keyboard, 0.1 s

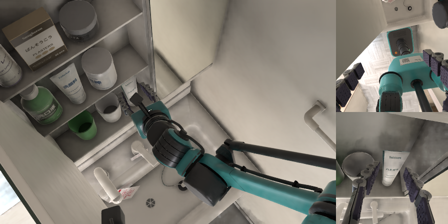R -91 865 371, -39 56 73, 88 0 47, 53. L -32 586 -46, 0 100 0, 79 0 62, 116. Camera 2156, 0 94 35, 100 0 0

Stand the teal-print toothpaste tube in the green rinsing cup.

R> a2 w4
